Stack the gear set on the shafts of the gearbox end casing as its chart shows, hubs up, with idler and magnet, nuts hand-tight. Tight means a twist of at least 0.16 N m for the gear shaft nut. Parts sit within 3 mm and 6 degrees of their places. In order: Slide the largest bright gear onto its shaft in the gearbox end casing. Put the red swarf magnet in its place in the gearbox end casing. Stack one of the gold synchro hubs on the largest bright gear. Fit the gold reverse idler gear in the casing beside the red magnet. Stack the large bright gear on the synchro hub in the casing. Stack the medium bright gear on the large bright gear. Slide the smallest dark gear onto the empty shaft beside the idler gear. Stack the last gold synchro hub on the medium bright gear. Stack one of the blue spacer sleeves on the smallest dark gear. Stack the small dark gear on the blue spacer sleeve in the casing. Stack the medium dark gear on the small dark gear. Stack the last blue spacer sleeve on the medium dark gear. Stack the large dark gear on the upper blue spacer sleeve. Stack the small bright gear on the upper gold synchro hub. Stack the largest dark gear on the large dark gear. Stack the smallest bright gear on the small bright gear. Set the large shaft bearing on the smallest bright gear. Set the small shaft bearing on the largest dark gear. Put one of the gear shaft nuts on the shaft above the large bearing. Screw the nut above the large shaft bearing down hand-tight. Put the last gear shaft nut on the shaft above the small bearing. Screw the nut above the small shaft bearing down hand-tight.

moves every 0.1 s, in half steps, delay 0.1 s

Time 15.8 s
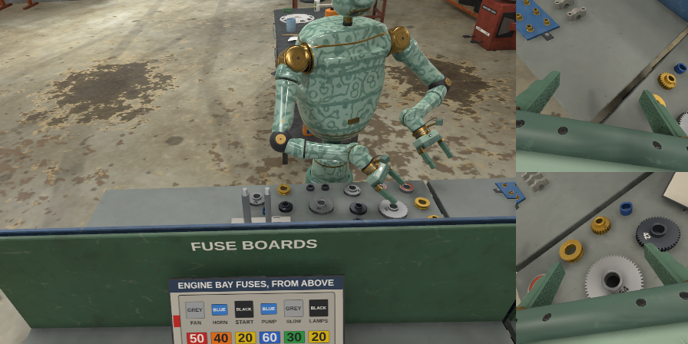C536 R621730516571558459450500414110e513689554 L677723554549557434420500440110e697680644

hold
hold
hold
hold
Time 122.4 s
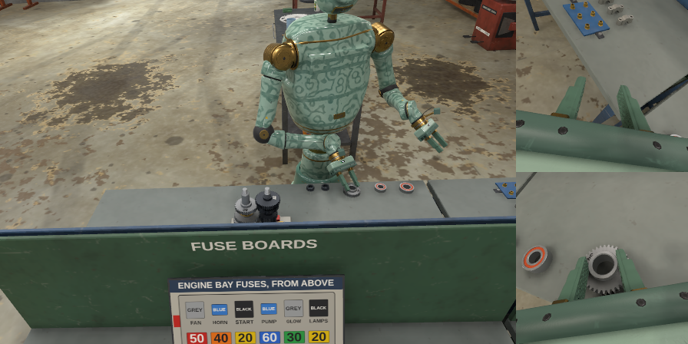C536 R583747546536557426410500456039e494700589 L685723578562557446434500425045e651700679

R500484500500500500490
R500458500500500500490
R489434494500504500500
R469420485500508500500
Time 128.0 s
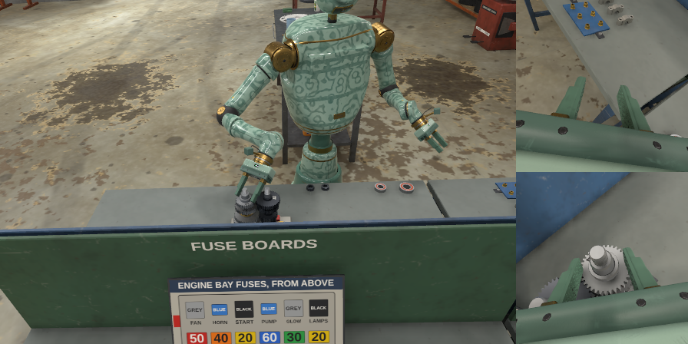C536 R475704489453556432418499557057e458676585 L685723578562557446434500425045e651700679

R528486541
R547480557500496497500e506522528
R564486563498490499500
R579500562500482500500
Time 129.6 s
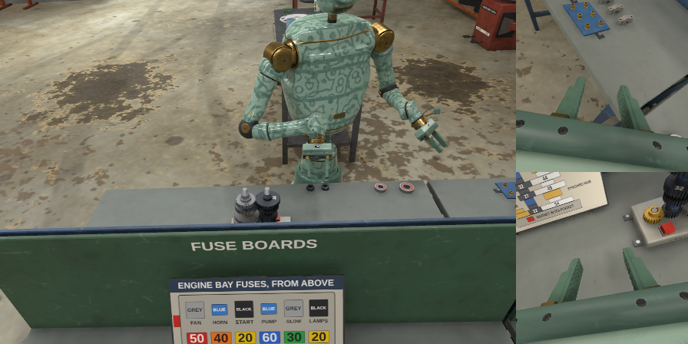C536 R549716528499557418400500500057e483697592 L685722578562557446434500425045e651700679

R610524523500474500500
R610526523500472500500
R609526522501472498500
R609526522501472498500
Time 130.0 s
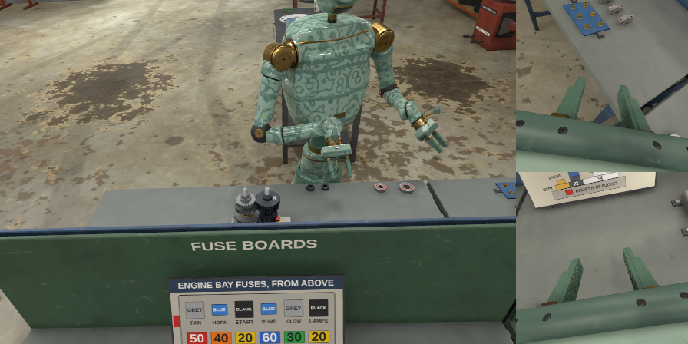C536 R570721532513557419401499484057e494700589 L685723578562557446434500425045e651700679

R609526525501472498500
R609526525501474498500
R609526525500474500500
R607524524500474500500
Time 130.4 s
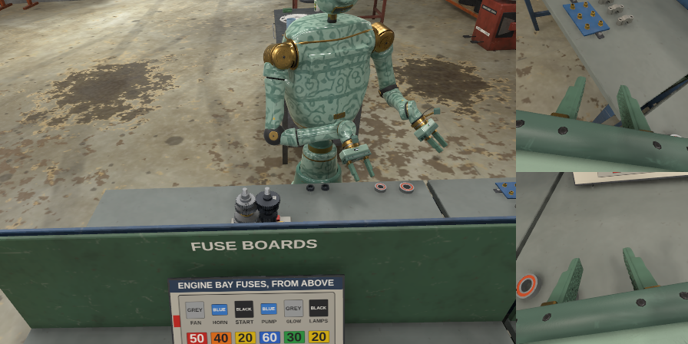C536 R594728537529557423406500465057e508700585 L685722578562557446434500425045e651700679

R605524524501474498500
R606526525501472498500
R603526525501472498500
R599524524501474498500
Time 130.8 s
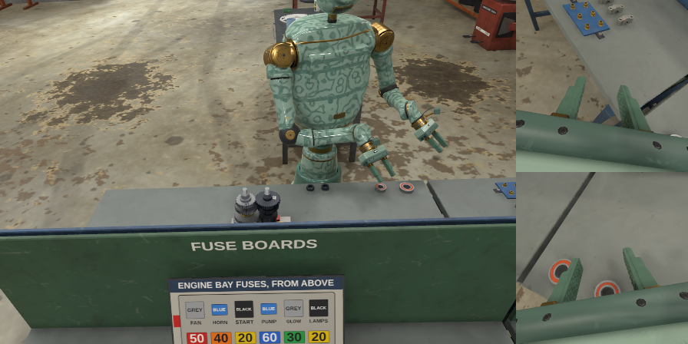C536 R618733542543557430415499447057e524698581 L685722578562557446434500425045e651700679

R590522522501478498500
R568516517502482501500
R548510511502488501500
R522506505501494498500
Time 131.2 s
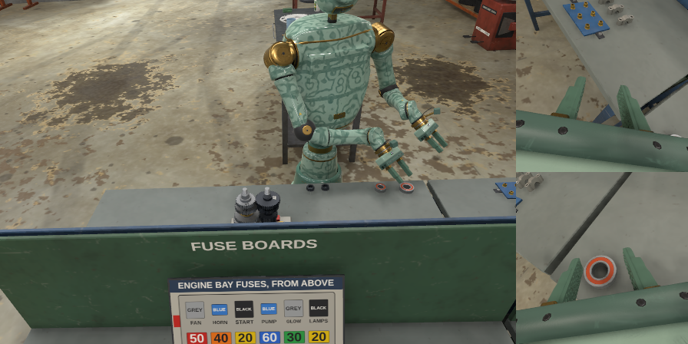C536 R638738547554557438425499434057e538693580 L685723578562557446434500425045e651700679

R504502501
hold
hold
R500500500502500501522
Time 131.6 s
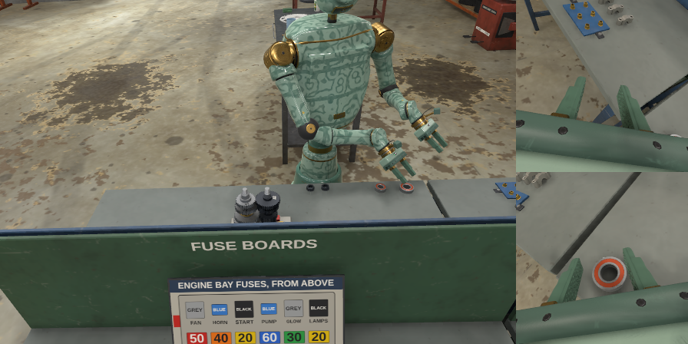C536 R641739547556557440427500432057e541692580 L685722578562557446434500425045e651700679

hold
hold
hold
R500504500
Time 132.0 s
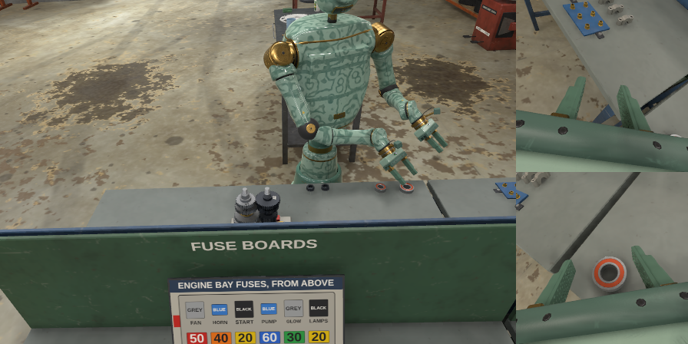C536 R641739547556558440427500432079e541692580 L685723578562557446434500425045e651700679

R500522500
R500542497
R499548494
R500540497
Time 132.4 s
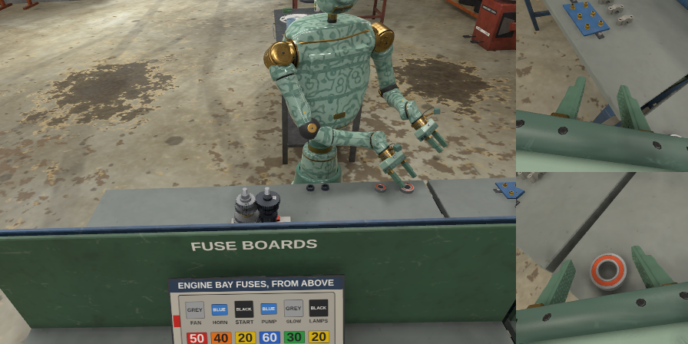C536 R641744547556558440427500432079e542692581 L685722578562557446434500425045e651700679

R498522499
hold
hold
R500500500500500500460
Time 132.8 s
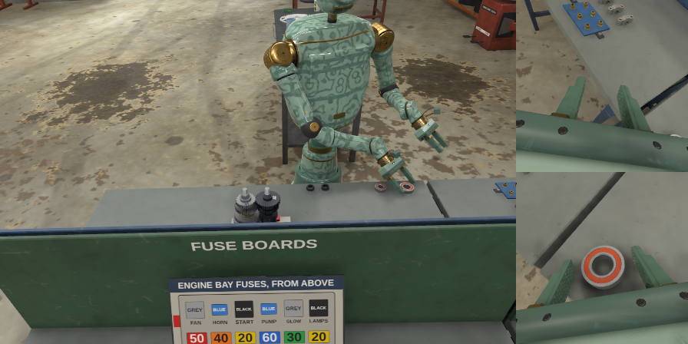C536 R641750546556558440427500432079e544692582 L685722578562557446434500425045e651700679

R500500500500500500460
R500498500500500500460
R500498500500500500490
R500494500500500500490
R499472502500500500490
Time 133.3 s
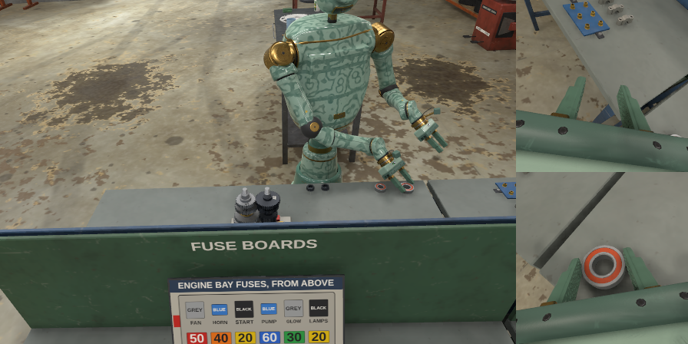C536 R641750546556558440427500432057e544692582 L685723578562557446434500425045e651700679

R494446498
R476430482500506500500
R455428463498512499500
R434446445498518499500
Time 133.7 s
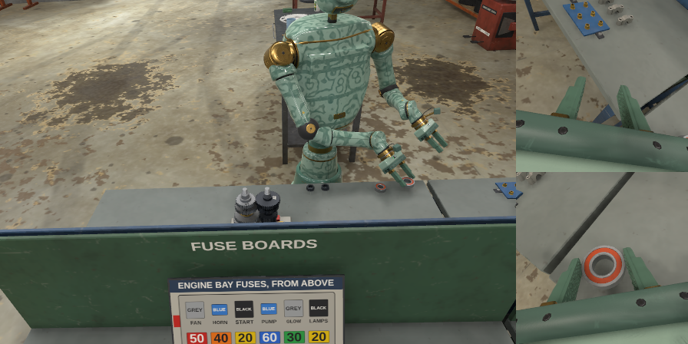C536 R639740545555558439426500433057e539692579 L685723578562557446434500425045e651700679

R420468434500522500500
R412474430500524500500e442502479
R411474432500524500500e446500481
R410474436500526500500e446500487
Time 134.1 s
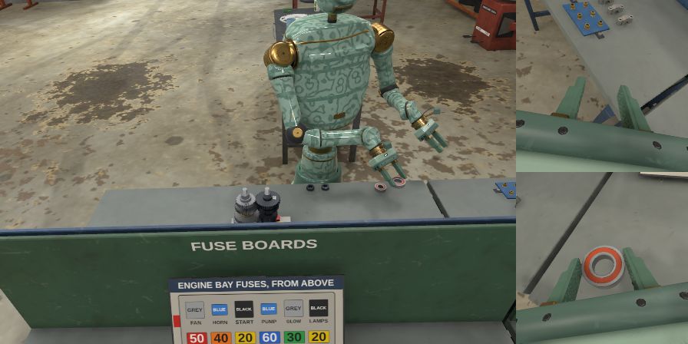C536 R622731531545558432417500445057e527693574 L685723578562557446434500425045e651700679

R406472441499526502500
R404468447497526500500
R403468451498524499500
R398466457500526500500
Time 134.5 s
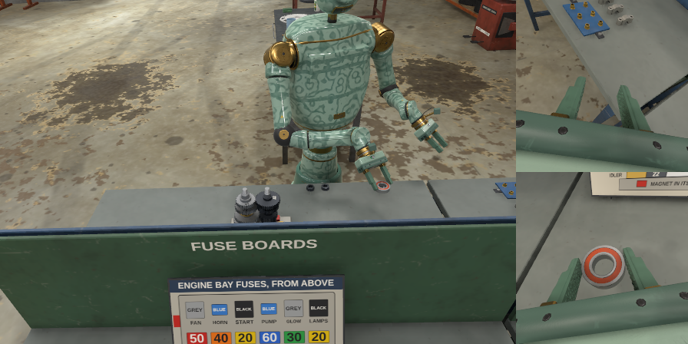C536 R602724519532558425408500461057e514693572 L685723578562557446434500425045e651700679

R397464465500526500500
R396464472499526502500
R397462475499524502500
R396460479500524500500
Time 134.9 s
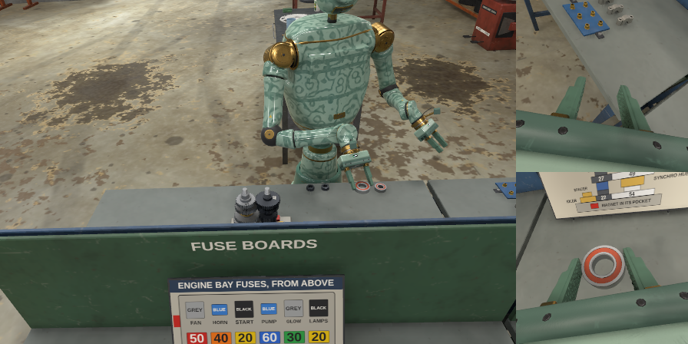C536 R580716511518557420402500479057e501693573 L685723578562557446434500425045e651700679

R393462482500526500500
R395462483499526502500
R395460483500524500500
R393460482502524501500
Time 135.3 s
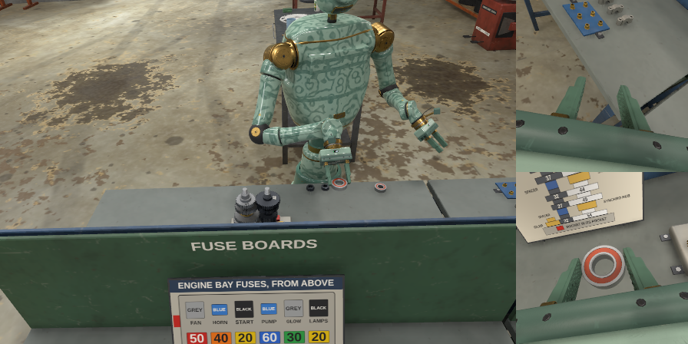C536 R557707507503557418400500496057e490692576 L685722578562557446434500425045e651700679

R395460483500526503500
R393460485499526502500
R392460484500526500500
R392462484500526500500
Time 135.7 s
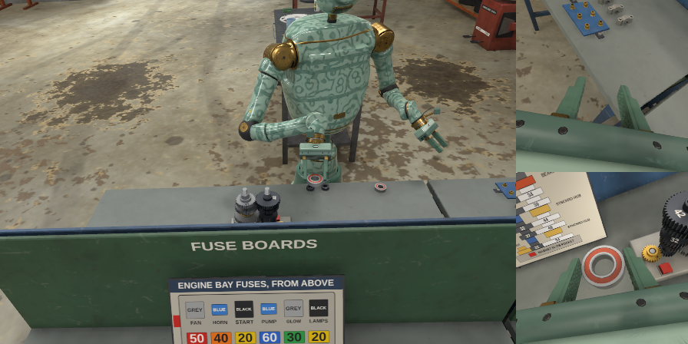C536 R534698504489557419401500514057e479688578 L685723578562557446434500425045e651700679

R392466484500526500500
R390470482499526502500
R390474479500526503500
R388480478502526501500
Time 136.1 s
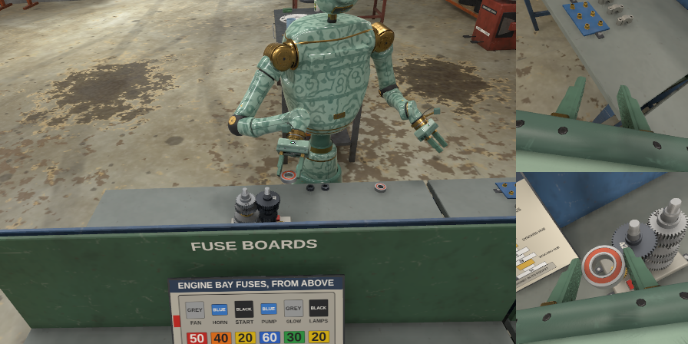C536 R508690499472557423406500534057e466681581 L685722578562557446434500425045e651700679

R391486478500524500500
R397492477500524500500
R410498478500522500500
R430502481499516502500
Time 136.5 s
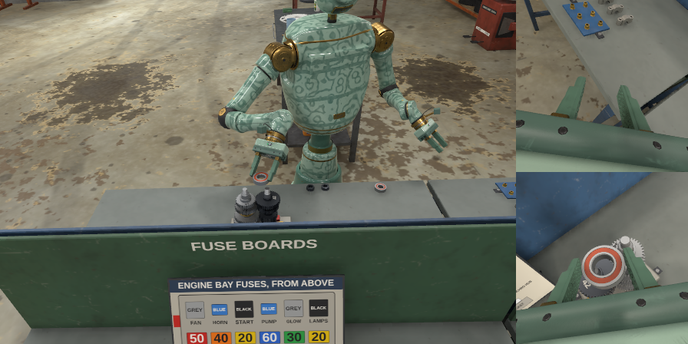C536 R487688495460558429413500549057e460676583 L685722578562557446434500425045e651700679

R450502488499510502500
R475500495500506500500
R493498499
hold
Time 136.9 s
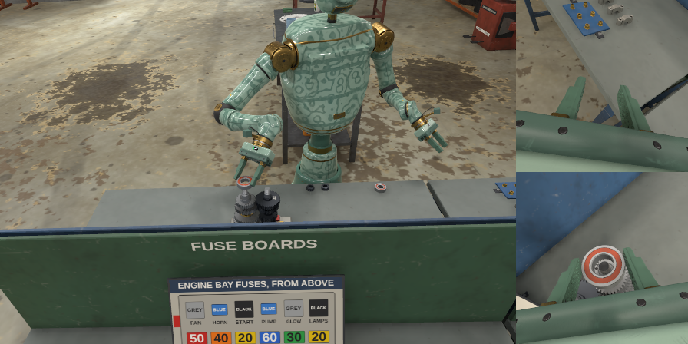C536 R476688492454558432417500556057e457673584 L685722578562557446434500425045e651700679

hold
R498510493
R497522485
R497528487
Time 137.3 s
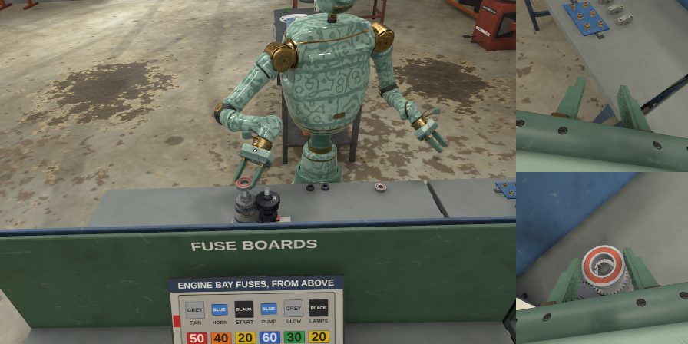C536 R475690490454558432417500556057e457673583 L685722578562557446434500425045e651700679

R500528497
R500526503
R500524503
R502524501
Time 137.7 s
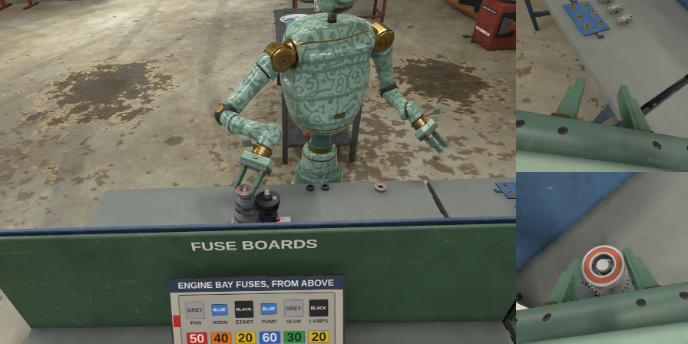C536 R475696489454558432417500556057e457674584 L685722578562557446434500425045e651700679

R502524501
hold
R500504500
R500502500500500500500
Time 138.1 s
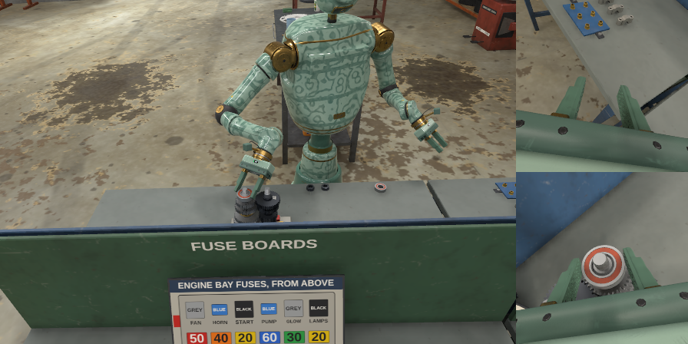C536 R475700489454557432417500556057e457674584 L685722578562557446434500425045e651700679

hold
R500504500500500500510
hold
hold
hold
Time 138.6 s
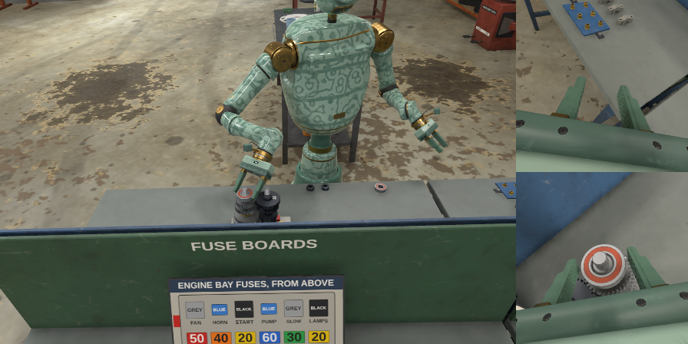C536 R475700489454557432417500556067e458675584 L685723578562557446434500425045e651700679

R502496504
R513488521
R527480540
R541478551500498500500
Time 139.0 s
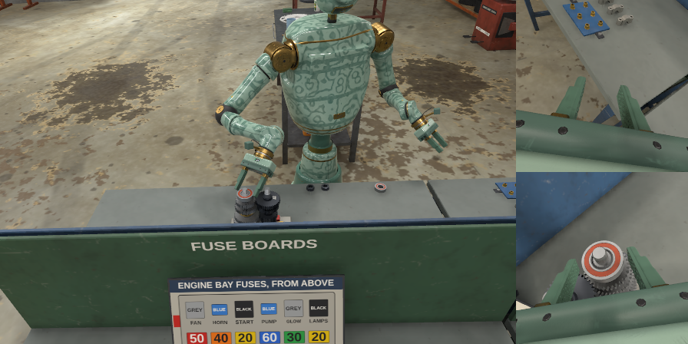C536 R477699493454557432417500556067e457675585 L685722578562557446434500425045e651700679

R554480557500496500500
R575494551500490500500
R591510541500482500500
R599518534500478500500
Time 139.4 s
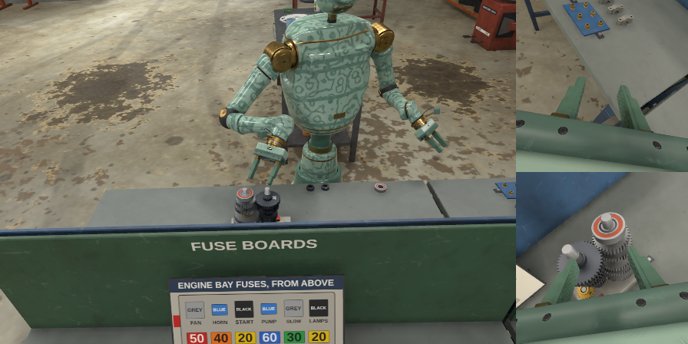C536 R491697504459557429414500551067e460680589 L685722578562557446434500425045e651700679

R601520534500478500500
R601520534500478500500
R601522534500478500500
R599522534500478500500
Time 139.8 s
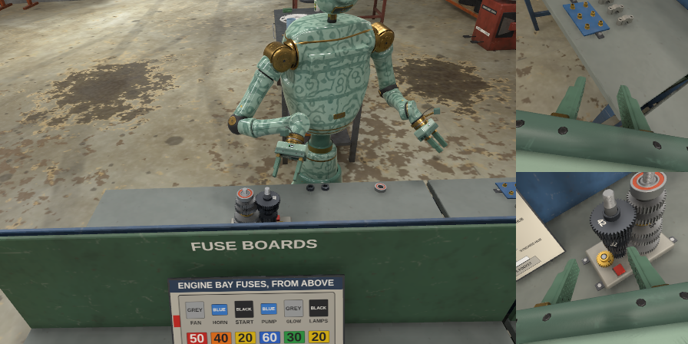C536 R513702511471557423407500536067e469688589 L685722578562557446434500425045e651700679

R600520536500476500500
R599520534500478500500
R600520536498478499500
R602520537498476499500
